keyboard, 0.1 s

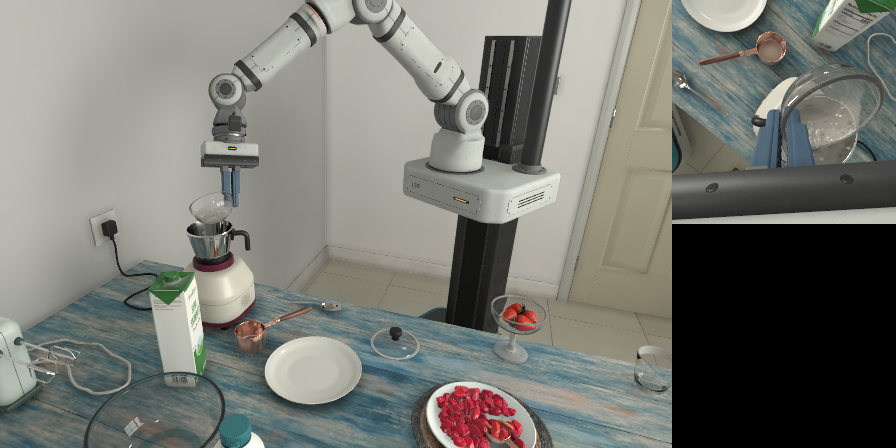R -216 315 859, 4 92 -40, -90 -14 -41, 5. Camera 586, 0 39 92, 100 -1 0

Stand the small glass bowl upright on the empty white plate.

> d3 r3 s4 i2 j2 x5
